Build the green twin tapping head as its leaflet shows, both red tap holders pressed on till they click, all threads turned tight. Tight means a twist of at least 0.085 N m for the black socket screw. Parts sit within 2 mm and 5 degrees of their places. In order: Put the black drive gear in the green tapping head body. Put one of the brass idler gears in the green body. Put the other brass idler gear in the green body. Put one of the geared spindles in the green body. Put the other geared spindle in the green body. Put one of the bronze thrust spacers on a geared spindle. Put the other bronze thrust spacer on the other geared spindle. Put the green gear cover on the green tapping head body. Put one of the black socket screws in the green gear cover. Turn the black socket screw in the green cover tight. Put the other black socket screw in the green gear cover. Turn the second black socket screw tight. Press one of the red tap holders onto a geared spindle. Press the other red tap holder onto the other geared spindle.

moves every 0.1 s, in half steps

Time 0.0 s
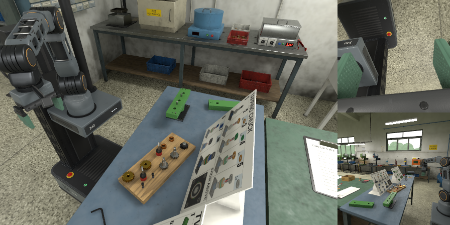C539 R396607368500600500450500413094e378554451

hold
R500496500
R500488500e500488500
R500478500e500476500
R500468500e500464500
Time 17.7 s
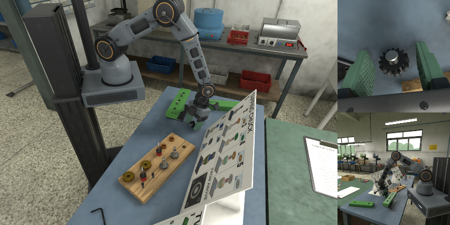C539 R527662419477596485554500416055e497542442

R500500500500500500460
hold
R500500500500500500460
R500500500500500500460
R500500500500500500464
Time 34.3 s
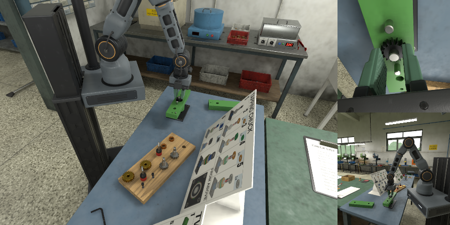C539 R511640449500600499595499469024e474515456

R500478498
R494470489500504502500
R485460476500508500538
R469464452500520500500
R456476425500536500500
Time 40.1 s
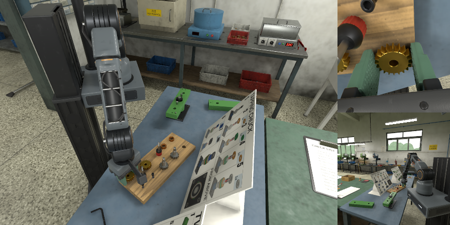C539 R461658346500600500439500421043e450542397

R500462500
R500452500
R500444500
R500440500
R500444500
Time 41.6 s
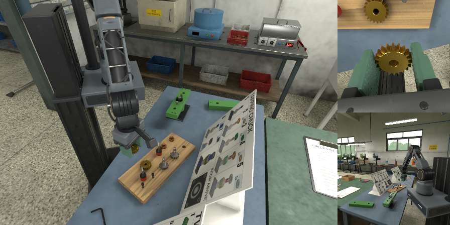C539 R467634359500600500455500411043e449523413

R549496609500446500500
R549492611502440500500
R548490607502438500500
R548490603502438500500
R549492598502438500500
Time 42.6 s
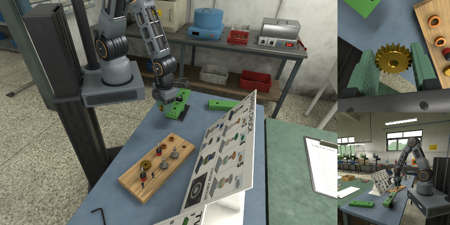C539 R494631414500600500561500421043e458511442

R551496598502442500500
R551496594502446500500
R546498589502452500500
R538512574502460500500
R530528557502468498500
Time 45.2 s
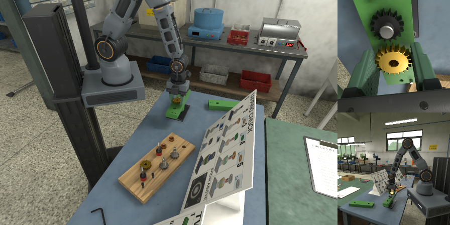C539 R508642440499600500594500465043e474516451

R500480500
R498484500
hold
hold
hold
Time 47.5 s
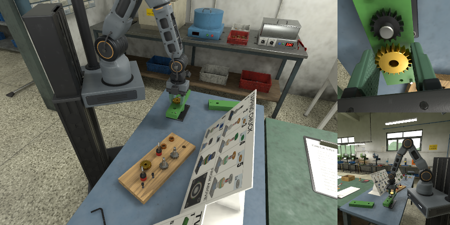C539 R508642440500600499594500465043e474516451

hold
hold
R500502498
R500504498
R500504498
R500504498
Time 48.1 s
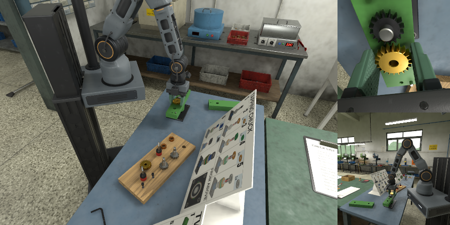C539 R508643440500600499594500465043e474516451

R500504498
hold
R500502498
R500502498
R500502498
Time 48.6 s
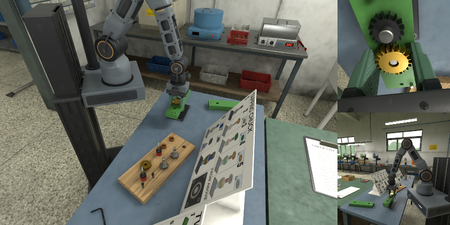C539 R508644440500600499594500465043e475517451

R500502498
R500502498
R500502498
R500504498
hold
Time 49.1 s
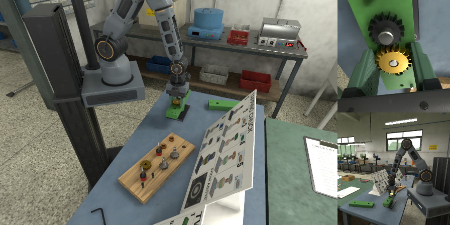C539 R508645440500600499594499465043e476517450

hold
R500502498
hold
R500504498
hold
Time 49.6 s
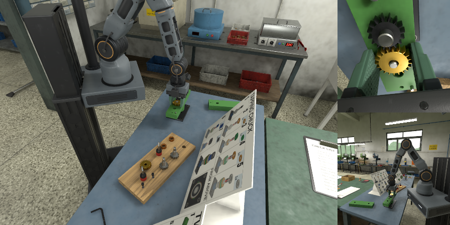C539 R508646440500600499594499465043e476518450

R500504498
hold
hold
R500504498
hold
hold
hold
R500504500
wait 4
R498504500
R500504502
R502506500
R502504500
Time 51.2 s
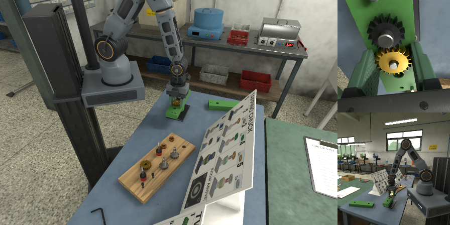C539 R508646440500600499594500465043e477518450

R502504498
R500504498
R499504496
hold
R498504498
R496504499
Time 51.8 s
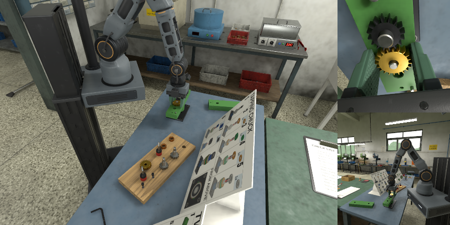C539 R508646440500600499594500465043e477518450

hold
R496504501
hold
R496506503
hold
R499504504
hold
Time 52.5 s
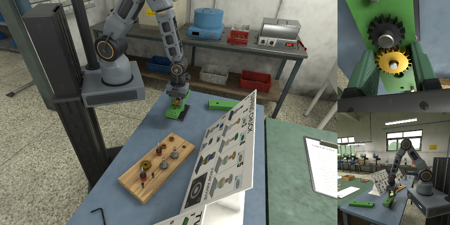C539 R508646440500600499594499465043e477518450

R500506502
R502504502
hold
R504504501
R506504499
R506504497
R503504496
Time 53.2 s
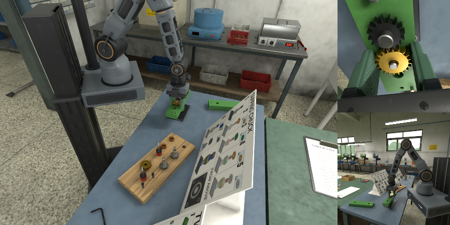C539 R508646440500600499594500465043e477518450

R505504495
R505504493
R503504494
R501504492
hold
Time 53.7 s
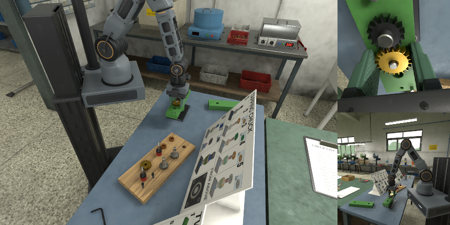C539 R508646440500600499594500465043e477518450

R499504494
R500504498
R500504502
R501504504
R501504506
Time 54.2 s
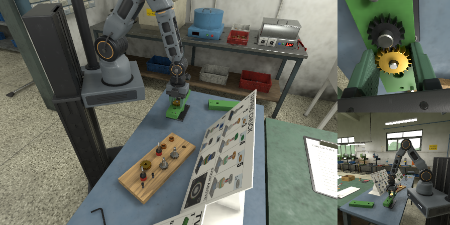C539 R508646440500600499594500465043e477518450

R501504506
hold
R501504504500498500500
hold
R499506504
R499504506
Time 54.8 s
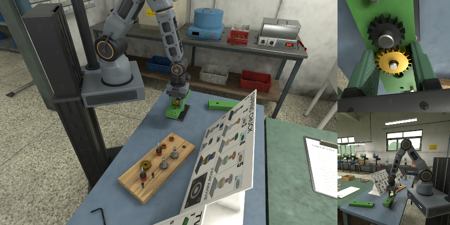C539 R508646440500600499594500465043e477518450

R497504508
hold
R495506507
R496506503
R496506501
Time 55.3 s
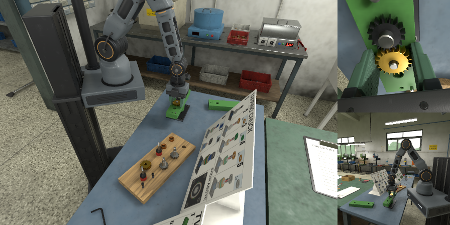C539 R508646440500600499594499465043e477518450

R496506501500500502500
R496502499
R498500498
hold
R500500498500502500500
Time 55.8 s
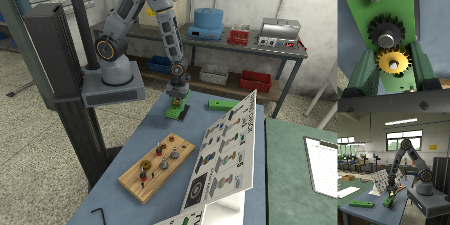C539 R508646440500600499594500465043e477518450

R500502498
R500504498
hold
R500504500
hold
R500506502
hold
R501504504
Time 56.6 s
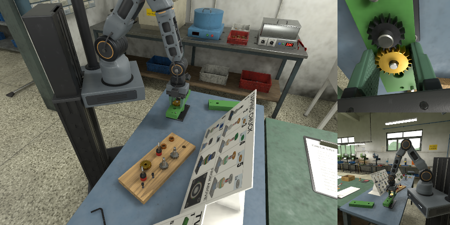C539 R508646440500600499594500465043e477518450

R503504506
R503504508
R505504507
R507504509500498500500
hold
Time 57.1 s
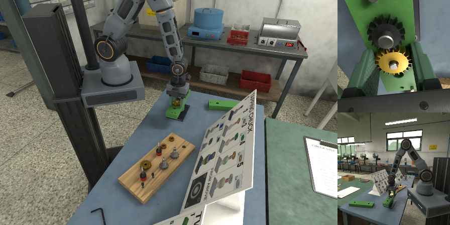C539 R508646440499600498594500465043e477518451

R505504505
R502504500
R499504496
R499504494
R497504492500502500500
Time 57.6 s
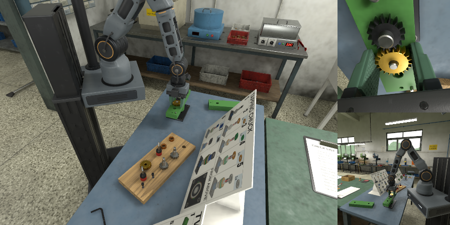C539 R508646440500600498594500465043e477518450

hold
hold
R497504496
R498504498
R498504498500500500500
R498504498502500500500
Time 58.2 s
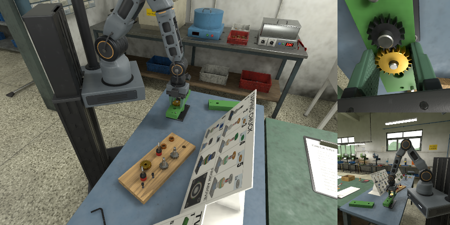C539 R508646440500600499593500465043e477518450

R500502498
R500500498
R501498496
R503498496
R503500496
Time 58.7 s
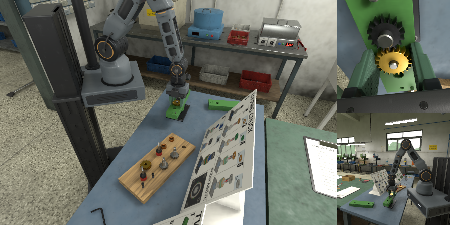C539 R508646440499600500593500464043e477518450

R505504495
R505506495
hold
R509504493
R511504492
